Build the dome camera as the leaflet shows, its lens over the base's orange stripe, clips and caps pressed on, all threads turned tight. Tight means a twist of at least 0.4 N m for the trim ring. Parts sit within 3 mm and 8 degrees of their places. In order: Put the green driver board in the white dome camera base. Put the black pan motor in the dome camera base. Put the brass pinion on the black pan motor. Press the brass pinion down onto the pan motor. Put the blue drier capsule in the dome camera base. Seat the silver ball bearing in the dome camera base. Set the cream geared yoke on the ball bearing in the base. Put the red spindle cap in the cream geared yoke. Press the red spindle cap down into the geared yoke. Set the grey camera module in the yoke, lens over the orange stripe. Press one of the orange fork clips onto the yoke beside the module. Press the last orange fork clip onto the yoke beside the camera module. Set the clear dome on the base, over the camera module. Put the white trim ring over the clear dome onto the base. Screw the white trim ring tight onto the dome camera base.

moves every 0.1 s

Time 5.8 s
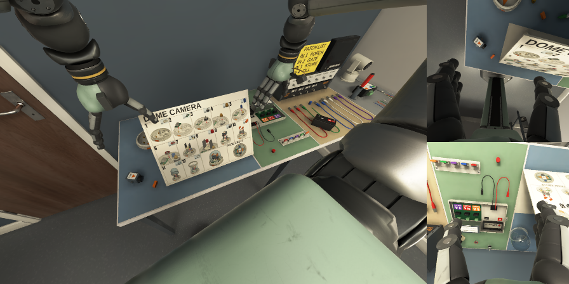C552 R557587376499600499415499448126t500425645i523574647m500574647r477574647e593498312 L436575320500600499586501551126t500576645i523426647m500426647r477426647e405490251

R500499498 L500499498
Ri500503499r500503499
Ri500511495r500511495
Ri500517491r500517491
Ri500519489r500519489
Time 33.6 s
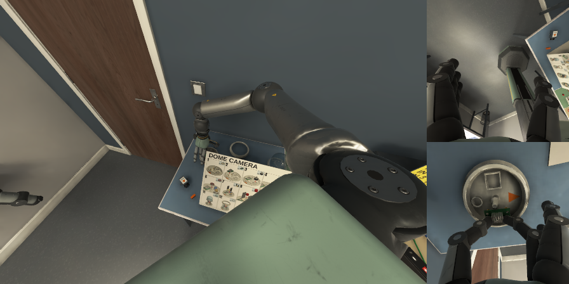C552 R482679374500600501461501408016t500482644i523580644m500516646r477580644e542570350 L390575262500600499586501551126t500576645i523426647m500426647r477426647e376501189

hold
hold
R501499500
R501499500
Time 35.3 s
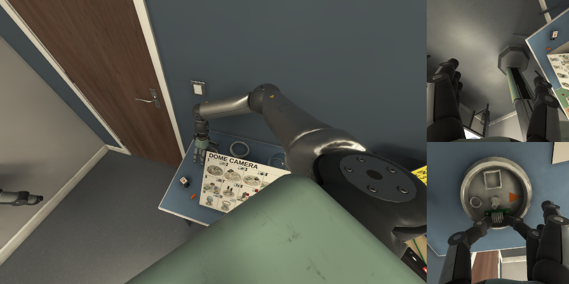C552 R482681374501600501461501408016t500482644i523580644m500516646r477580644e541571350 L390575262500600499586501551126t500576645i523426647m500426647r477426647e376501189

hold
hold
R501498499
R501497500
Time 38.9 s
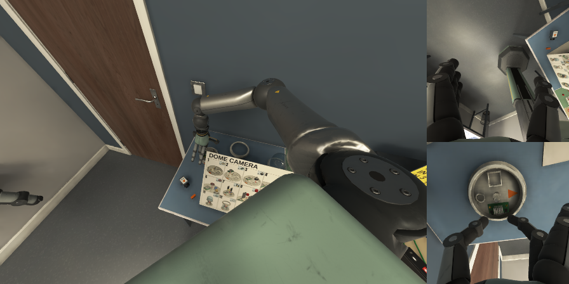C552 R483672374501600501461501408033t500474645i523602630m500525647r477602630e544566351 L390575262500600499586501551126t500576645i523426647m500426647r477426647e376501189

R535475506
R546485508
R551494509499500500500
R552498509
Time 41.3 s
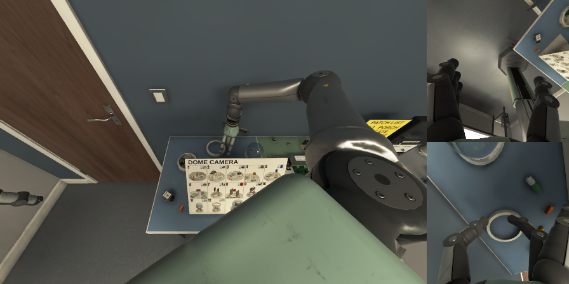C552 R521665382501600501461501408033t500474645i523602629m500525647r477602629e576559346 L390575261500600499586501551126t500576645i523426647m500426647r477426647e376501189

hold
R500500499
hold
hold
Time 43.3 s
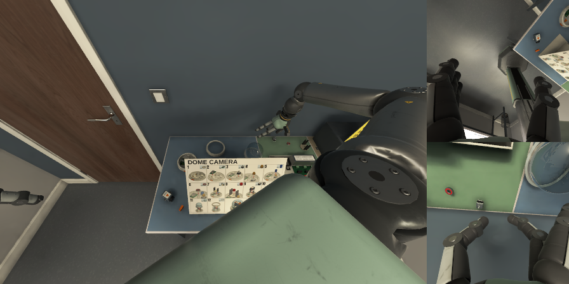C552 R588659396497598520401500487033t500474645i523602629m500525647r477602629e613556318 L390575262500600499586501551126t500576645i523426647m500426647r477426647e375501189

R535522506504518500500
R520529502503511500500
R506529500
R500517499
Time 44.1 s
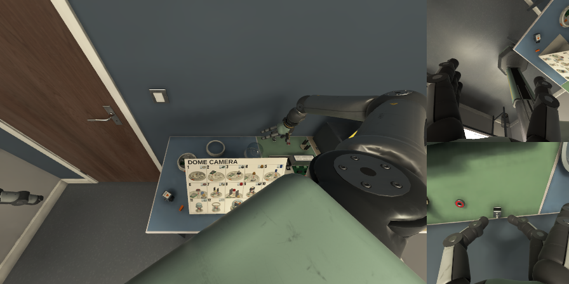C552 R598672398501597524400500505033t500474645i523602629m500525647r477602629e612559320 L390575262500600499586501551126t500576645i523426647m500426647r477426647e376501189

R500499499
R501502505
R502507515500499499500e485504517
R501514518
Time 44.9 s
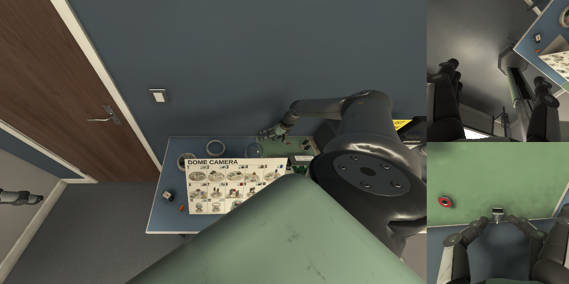C552 R599684405501597524400500503033t500474645i523602629m500525647r477602629e602565329 L390575262500600499586501551126t500576645i523426647m500426647r477426647e376501189

hold
R499499498
hold
hold
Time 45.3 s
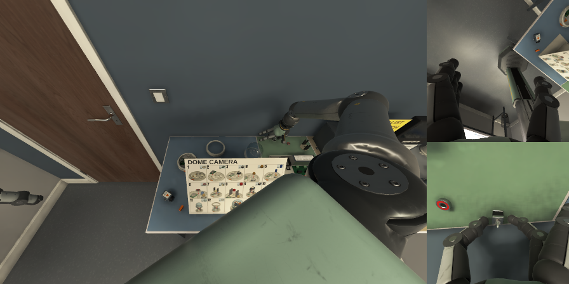C552 R599685406501597524400500503033t500474645i523602629m500525647r477602629e602565330 L390575262500600499586501551126t500576645i523426647m500426647r477426647e376501189

hold
hold
R500498498
hold
R500498499
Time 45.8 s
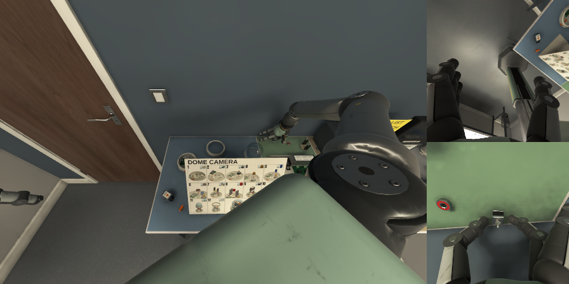C552 R599684405501597524400500503033t500474645i523602629m500525647r477602629e602565330 L390575262500600499586501551126t500576645i523426647m500426647r477426647e376501189

hold
hold
R499499499500499500500t500502500m500497499
Rt500505500m500494499
Rm500494500
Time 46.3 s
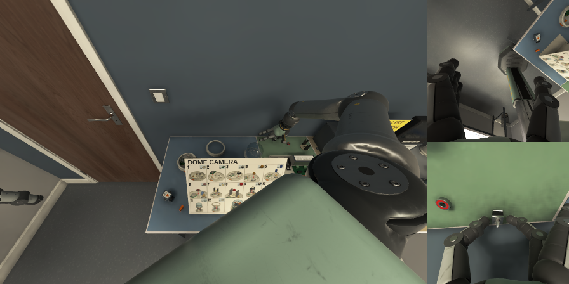C552 R599685406501597524400500502027t500476645i523602629m500522646r477602629e602565330 L390575262500600499586501551126t500576645i523426647m500426647r477426647e376501189

R500499499t500505500m500495500
Rt500505500m500496500
Rt500505500m500495500
Rt500505500m500495500
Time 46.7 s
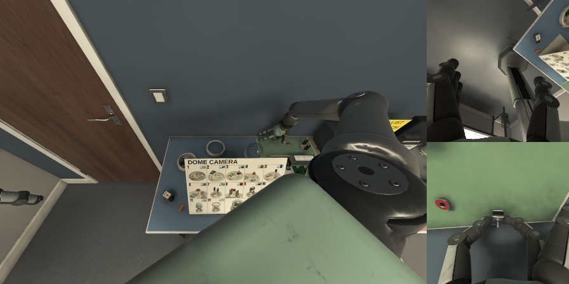C552 R599685406501597524400500502018t500481645i523602629m500517647r477602629e601565330 L390575262500600499586501551126t500576645i523426647m500426647r477426647e376501189

Rt500501500m500499500
Rt500504498i500499500m500493497r500499500
Rt500509496i500496503m500485493r500496503
Rt500512495i500494505m500481491r500494505
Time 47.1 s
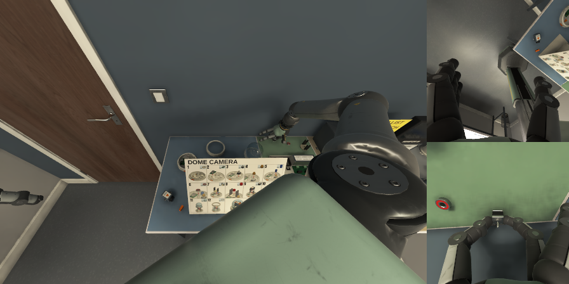C552 R599685406501597524400500502015t500482644i523600631m500515646r477600631e601565330 L390575262500600499586501551126t500576645i523426647m500426647r477426647e376501189

Ri500494505m500482492r500494505
Rt500512496i500494505r500494505
Ri500494505r500494505
Ri500493505r500493505
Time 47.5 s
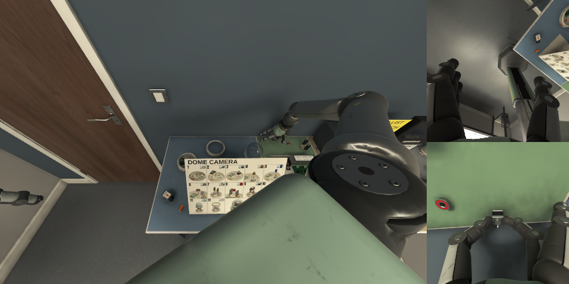C552 R599685406501597524400500502015t500483644i523594637m500515646r477594637e601565330 L390575262500600499586501551126t500576645i523426647m500426647r477426647e376501189

R500496498i500493504r500493504
R499480498
R499462499t500512495i500495503m500482493r500495503
R499450499500497500500i500493504r500493504
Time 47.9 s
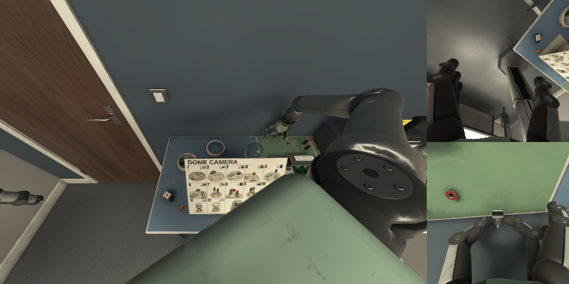C552 R599674405501597524400500501015t500483645i523586641m500515646r477586641e605562327 L390575262500600499586501551126t500576645i523426647m500426647r477426647e376501189

R497446497500493500500
R491446497500489500500
R484447497500486500500
R472455497499485500500
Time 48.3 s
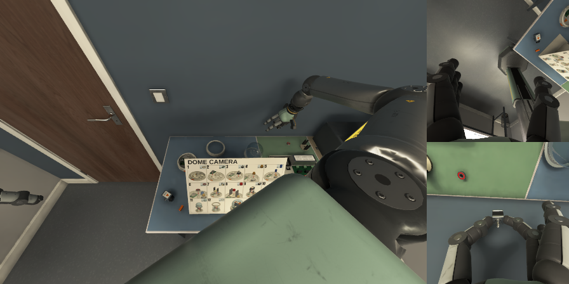C552 R595653405497597525401501486014t500483644i523581644m500515646r477581644e613555319 L390575262500600499586501551126t500576645i523426647m500426647r477426647e375501190

R462463496499485500500
R453472494499485500500
R448481493500485500500
R446489493500485500500
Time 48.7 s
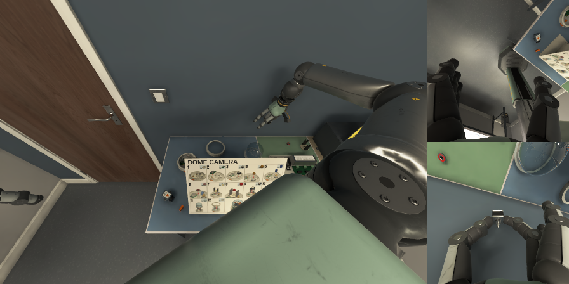C552 R573640402491597523408501461014t500483644i523581644m500515646r477581644e612554320 L390575262500600499586501551126t500576645i523426647m500426647r477426647e376500189

R445495492500485501500
R445498491500484501500e484496517 Le500499501
R446498490500484500500
R445498488500485500500
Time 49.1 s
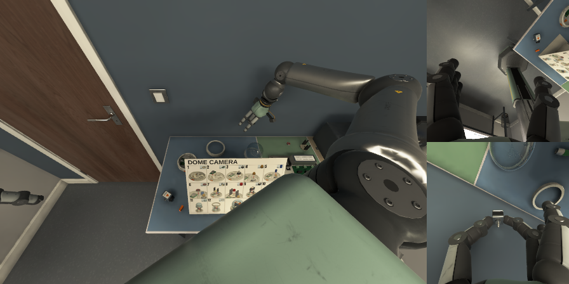C552 R552640399487597521418501443014t500483644i523581644m500515646r477581644e606553327 L390575262500600499586501551126t500576645i523426647m500426647r477426647e376500189

R446500485499485500500
R447499484500485500500
R447498482500484501500
R448498480500484501500e476497517 Le500500501
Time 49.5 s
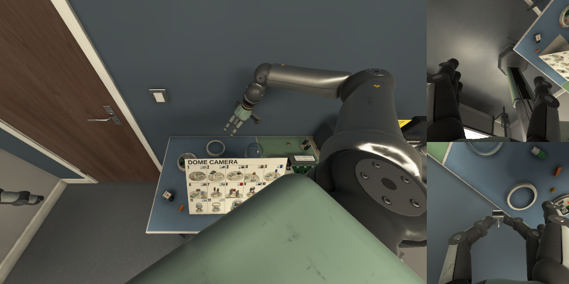C552 R526640391482597516436501423014t500483644i523581644m500515646r477581644e597553335 L390575262500600499586501551126t500576645i523426647m500426647r477426647e376500189

R449499479500485500500
R449498478500485500500
R450499475500485501500
R451499474500484501500
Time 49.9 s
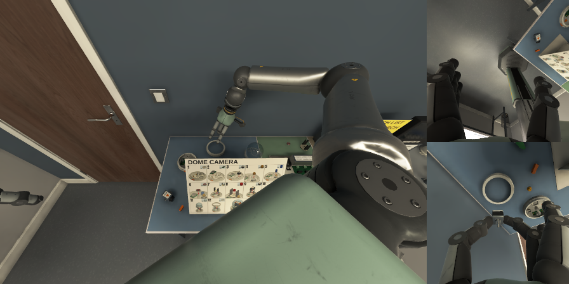C552 R504640381478597512455501411014t500483644i523581644m500515646r477581644e586552342 L390575262500600499586501551126t500576645i523426647m500426647r477426647e376500189

R452499473500485500500e467497515
R452500472499485500500
R452502473500485501500
R454508474500485501500
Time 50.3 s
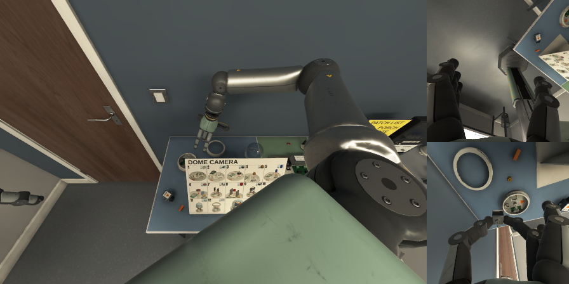C552 R483641369476597506477501403014t500483644i523581644m500515646r477581644e572552348 L390575262500600499586501551126t500576645i523426647m500426647r477426647e376500189

R455513474500485500500
R459522476500485500500e459510508
R465531479500485500500e462513505
R479541486500489500500e471521502
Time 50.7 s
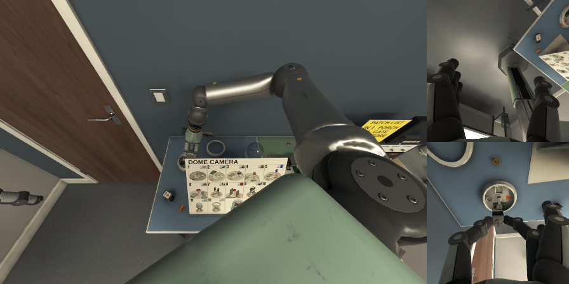C552 R467650360476597501497500400014t500483644i523581644m500515646r477581644e555556351 L390575262500600499586501551126t500576645i523426647m500426647r477426647e376500189

R490548493500493501500e482526499
R499546497e489525498
R502535499e492518498
R503519500
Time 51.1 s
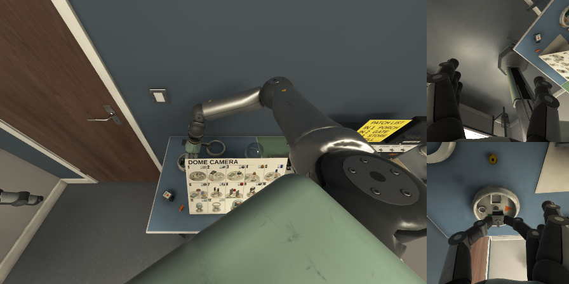C552 R464669358476597499503500400014t500483644i523581644m500515646r477581644e549566351 L390575262500600499586501551126t500576645i523426647m500426647r477426647e376501189

R501505500
R501500499
hold
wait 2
R501499500
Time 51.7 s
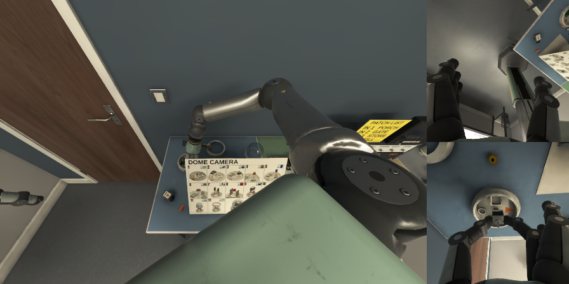C552 R464671359475597499503500400014t500483644i523581644m500515646r477581644e548567351 L390575262500600499586501551126t500576645i523426647m500426647r477426647e376501189

R502499500
hold
R501499500
hold
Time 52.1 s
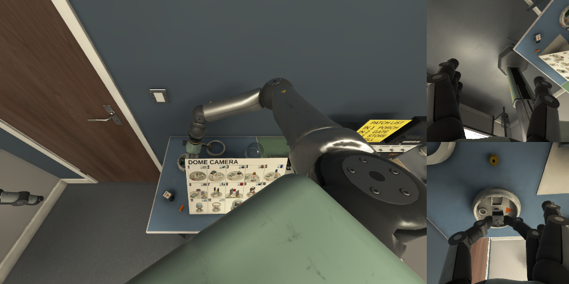C552 R465671359475597499503500400014t500483644i523581644m500515646r477581644e549567351 L390575262500600499586501551126t500576645i523426647m500426647r477426647e376501189

hold
R502509500500500499500
R504518500
R503519500
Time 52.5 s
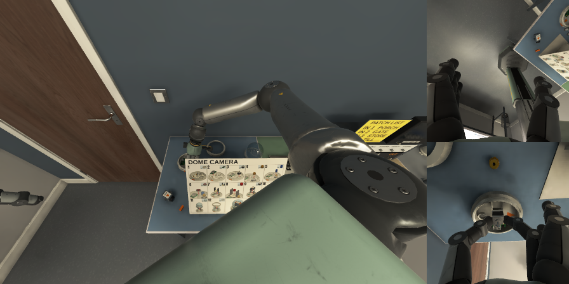C552 R465676359476597499503500400014t500483644i523581644m500515646r477581644e548569350 L390575262500600499586501551126t500576645i523426647m500426647r477426647e376501189

R502514500
R501507499
hold
R501499499
hold
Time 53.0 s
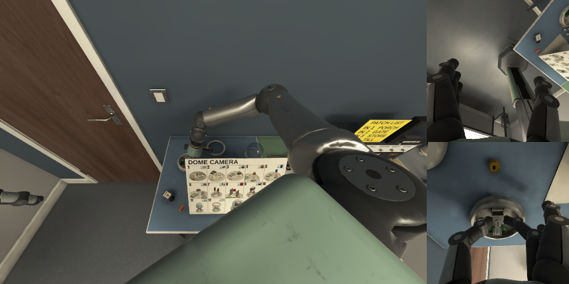C552 R465679359476597499503500400014t500483644i523581644m500515646r477581644e547571350 L390575262500600499586501551126t500576645i523426647m500426647r477426647e376501189

R501499500500500499500
R500499500499502493500
R499499499497503489500
R498499499498502492500
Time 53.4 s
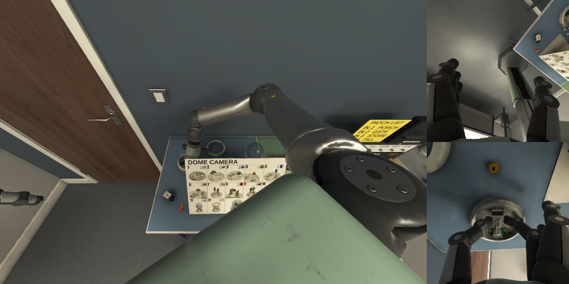C552 R465680359485599498501498400014t500483644i523581644m500515646r477581644e540571350 L390575262500600499586501551126t500576645i523426647m500426647r477426647e376501189

R499500499
R500501499
R501501499
R501501500
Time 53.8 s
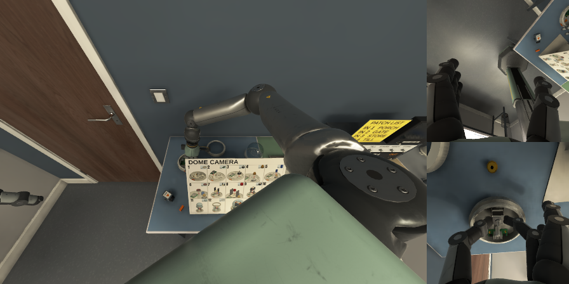C552 R465680359487599497500497400014t500483644i523581644m500515646r477581644e538571350 L390575262500600499586501551126t500576645i523426647m500426647r477426647e376501189

R500502500
R501502499500500504500
R503501499500500509500
R505501499500500509500
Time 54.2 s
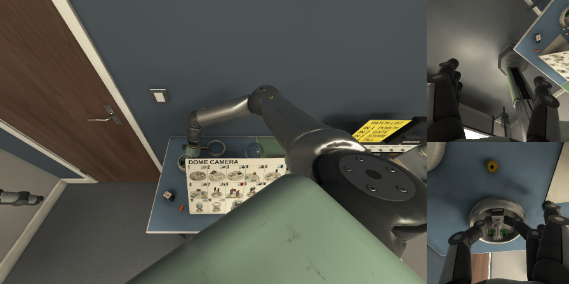C552 R465681359481598497500497400014t500483644i523581644m500515646r477581644e543572350 L391575262500600499586501551126t500576645i523426647m500426647r477426647e377501189

R506501499500500506500
R505502499500500503500
hold
R501502499
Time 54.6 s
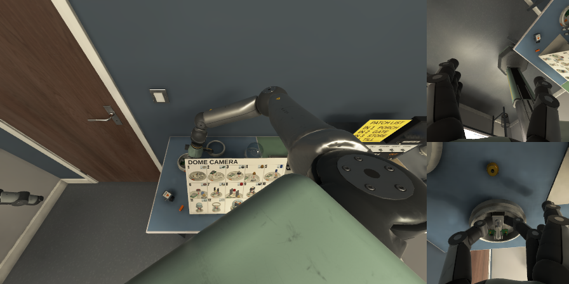C552 R466682360475597497500497400014t500483644i523581644m500515646r477581644e547573350 L390575262500600499586501551126t500576645i523426647m500426647r477426647e376501189

R500503499
R500503499
R500502498
R501502498
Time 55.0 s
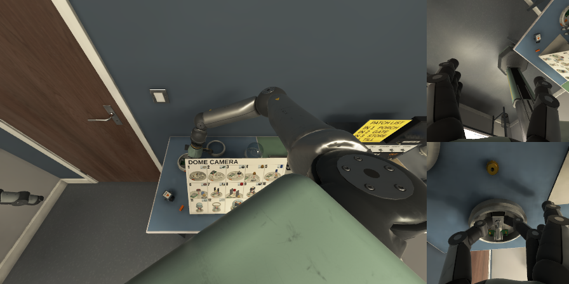C552 R465682360476597497500497400014t500483644i523581644m500515646r477581644e546574349 L390575262500600499586501551126t500576645i523426647m500426647r477426647e376501189

hold
R502502499
hold
hold
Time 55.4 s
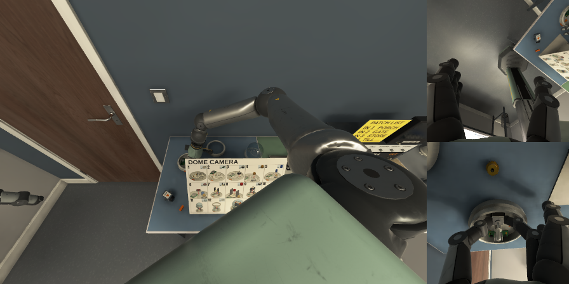C552 R466683360476597497500497400014t500483644i523581644m500515646r477581644e546574349 L390575262500600499586501551126t500576645i523426647m500426647r477426647e376501189

hold
R501499499
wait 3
Rt500507498i500499500m500488496r500499500
Rt500501500i500499500m500498500r500499500
Rt500499500i500501500m500501500r500501500
Ri500501500r500501500
Rt500499499m500501499
hold
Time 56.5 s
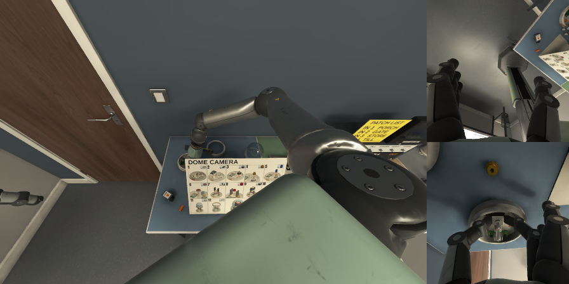C552 R466683359476597497500497400019t500481644i523581644m500517646r477581644e546574349 L390575262500600499586501551126t500576645i523426647m500426647r477426647e376501189

Rt500496500m500504500
Rt500496500
Rm500503500
Ri500510494m500502500r500510494
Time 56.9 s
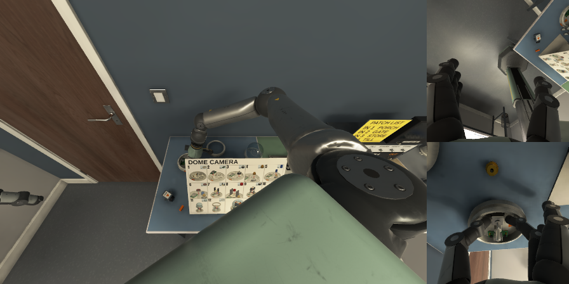C552 R466683359476597497500497400025t500478644i523581644m500521646r477581644e546574349 L390575262500600499586501551126t500576645i523426647m500426647r477426647e376501189

R501493500i500512492r500512492
R501479499i500513492r500513492
R504469499500503498500i500512491r500512491
R513470500501511492500i500510492r500510492
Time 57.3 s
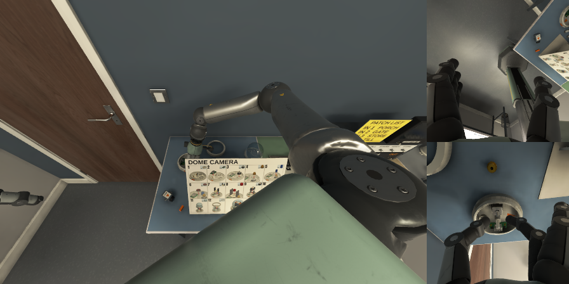C552 R467674359478598498496498400027t500477644i523596635m500521646r477596635e548570350 L390575262500600499586501551126t500576645i523426647m500426647r477426647e376501189

R522481502500519487500t500499501i500507494r500507494
R527499503499524484500i500505496r500505496
R525509502498522485500
R514507501499511492500
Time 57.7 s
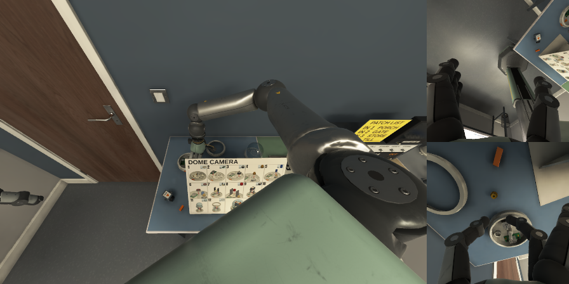C552 R478673361499600500466500406028t500476645i523603629m500521646r477603629e544568351 L390575262500600499586501551126t500576645i523426647m500426647r477426647e376501189

R504502500500503497500
hold
R501499498500500500500
R504501498t500501499
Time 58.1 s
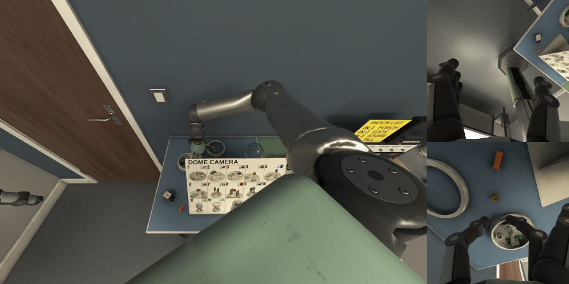C552 R478674361500600500465500406028t500476645i523602629m500521646r477602629e543569351 L390575262500600499586501551126t500576645i523426647m500426647r477426647e376501189

R512508497t500505499m500495499
R518516496t500501500m500500501
R516521497t500502500m500498500
R511521498t500500501m500501500e502508498
